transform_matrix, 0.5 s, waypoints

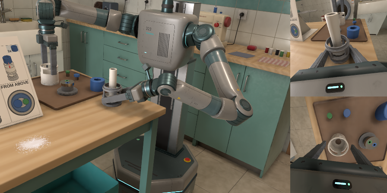R 597 -298 74, 0 0 -100, 34 94 0, 106. L 572 52 26, 17 -90 -41, -98 -18 0, 83. Base. Camera 1387 708 473, -79 -47 -38, -54 84 8
right matrix: -0.939 0.343 0.000 0.597 0.343 0.939 -0.001 -0.298 0.000 -0.001 -1.000 0.074; gripper: 0.106
left matrix: 0.073 -0.983 0.166 0.572 -0.401 -0.181 -0.898 0.052 0.913 -0.001 -0.408 0.026; gripper: 0.083
base: 0.000 0.000 0.000

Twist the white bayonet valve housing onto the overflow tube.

right matrix: -0.939 0.344 -0.003 0.597 0.344 0.939 0.001 -0.298 0.003 0.000 -1.000 0.048
left matrix: 0.073 -0.983 0.168 0.572 -0.402 -0.183 -0.897 0.052 0.913 -0.002 -0.408 0.026; gripper: 0.073
